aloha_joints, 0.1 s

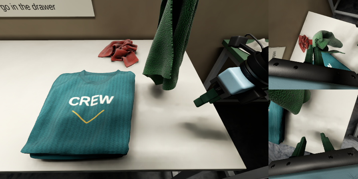R joints 130 62 -81 130 99 -78 48, 434 -199 933, 18 31 -93, 37 -90 -23, 46. L joints 156 -2 -75 67 82 -95 -9, 555 -84 1207, 62 -12 -78, -78 -22 -58, 5. Torso joints 315. Base. Head 0 48. Camera 222 0 1214, 67 0 -74, 0 -100 0
[2.730, -0.042, -1.313, 1.174, 1.432, -1.665, -0.157, 0.05, 2.262, 1.090, -1.422, 2.262, 1.720, -1.367, 0.833, 0.41, 0.315, 0.000, 0.000, 0.000, 0.000, 0.837]

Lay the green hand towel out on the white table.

[2.732, -0.041, -1.313, 1.175, 1.430, -1.664, -0.155, 0.00, 2.245, 1.151, -1.399, 2.288, 1.717, -1.261, 0.697, 0.41, 0.315, 0.000, 0.000, 0.000, 0.000, 0.837]
